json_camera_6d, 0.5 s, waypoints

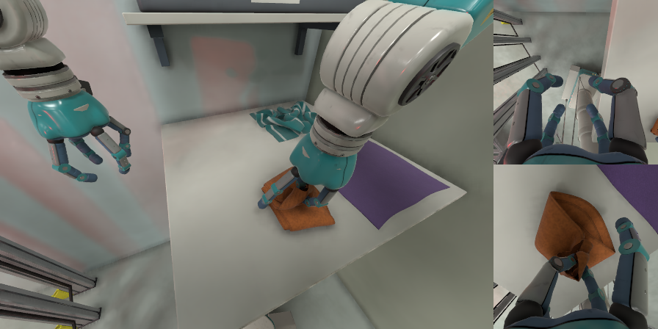R 102 51 300, -4 64 77, 30 74 -60, 0, tips 0 -3 123, 76 0 121, 0 10 123, -78 0 121. L -257 -3 307, 0 73 68, 36 -63 68, 55, tips 0 34 123, 34 0 123, 0 -34 123, -34 0 124. Base. Head -6 42. Camera 296, 0 -74 -67
{"right": {"position": [0.102, 0.051, 0.300], "rotation": [0.953, -0.210, 0.220, 0.302, 0.741, -0.600], "gripper": 0.000, "thumb": [0.000, -0.003, 0.123], "index": [0.076, 0.000, 0.121], "middle": [0.000, 0.010, 0.123], "ring": [-0.078, 0.000, 0.121]}, "left": {"position": [-0.257, -0.003, 0.307], "rotation": [-0.931, -0.250, 0.265, 0.364, -0.632, 0.684], "gripper": 0.055, "thumb": [0.000, 0.034, 0.123], "index": [0.034, 0.000, 0.123], "middle": [0.000, -0.034, 0.123], "ring": [-0.034, 0.000, 0.124]}, "base": [0.000, 0.000, 0.000], "head": [-0.104, 0.734]}

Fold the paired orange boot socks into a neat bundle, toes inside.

{"right": {"position": [0.107, 0.066, 0.304], "rotation": [0.952, -0.213, 0.221, 0.305, 0.739, -0.601], "gripper": 0.000, "thumb": [0.000, 0.024, 0.100], "index": [0.075, 0.000, 0.122], "middle": [0.000, -0.028, 0.090], "ring": [-0.078, 0.000, 0.121]}, "left": {"position": [-0.257, -0.003, 0.307], "rotation": [-0.931, -0.250, 0.265, 0.364, -0.632, 0.684], "gripper": 0.055, "thumb": [0.000, 0.034, 0.123], "index": [0.034, 0.000, 0.124], "middle": [0.000, -0.034, 0.123], "ring": [-0.034, 0.000, 0.124]}, "base": [0.000, 0.000, 0.000], "head": [-0.104, 0.733]}
